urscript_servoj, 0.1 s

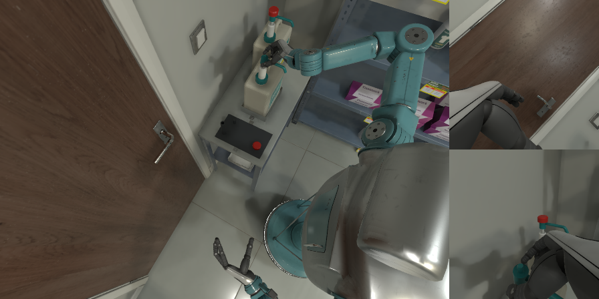R joints 39 100 -36 125 38 -67 143, 486 -513 382, 70 10 -70, 16 -99 2, 27, tips 15 17 124, 16 76 125, 6 43 73. L joints -20 48 -20 124 47 21 69, 377 160 261, 35 -93 7, -92 -36 -12, 96, tips 15 12 123, 21 -106 124, 4 -106 125. Torso joints 302. Base. Camera 362 143 1131, 18 -31 -93, -94 -35 -6
servoj([0.6752, 1.7471, -0.6228, 2.1851, 0.6553, -1.1641, 2.4914]) # right
rq_move(182) # right
set_thumb([0.015, 0.017, 0.124]) # right
set_index([0.016, 0.076, 0.125]) # right
set_middle([0.006, 0.043, 0.073]) # right
servoj([-0.3415, 0.8425, -0.3517, 2.1649, 0.8129, 0.3616, 1.2056]) # left
rq_move(0) # left
set_thumb([0.015, 0.012, 0.123]) # left
set_index([0.021, -0.106, 0.124]) # left
set_middle([0.004, -0.106, 0.125]) # left
set_torso([0.302])
set_base([0.000, 0.000, 0.0000])

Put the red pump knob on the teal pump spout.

servoj([0.7060, 1.7481, -0.5500, 2.1816, 0.7410, -1.2122, 2.4145]) # right
set_middle([0.006, 0.044, 0.074]) # right
